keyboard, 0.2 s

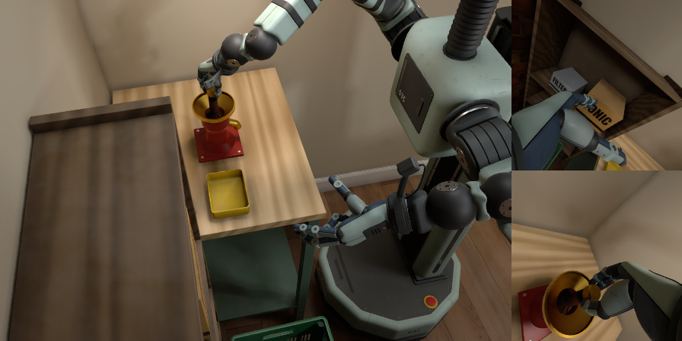R -129 826 916, -1 100 -1, -66 0 75, 24, tips 12 21 104, 20 58 105, 5 59 105, -9 34 55. L 88 636 429, -71 22 67, 58 -35 73, 81, tips 13 11 103, 20 -89 104, 5 -89 105, -9 -33 56. Base. Camera 1833, -1 78 62, 100 2 0

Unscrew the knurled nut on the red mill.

R> w1 q7 x16 thumb 1 5 -1 index -1 -3 -1 middle 0 -2 -1 ring 0 0 -1 L> w1
